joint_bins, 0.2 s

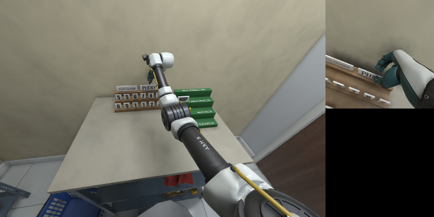R joints 77 10 47 11 -74 20, 770 -310 162, 19 29 -94, 93 -35 8, 18, tips 15 30 124, 23 63 125, 6 64 125, -10 40 66, -21 39 60. Torso joints 266. Base. Head -28 35. Camera 121 -45 513, 66 -38 -65, -47 -88 5

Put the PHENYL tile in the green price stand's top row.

124 128 120 129 139 126 44 128 130 128 128 126 128 128 126 128 128 128 128 128 128 128 128 128 128 128 128 128
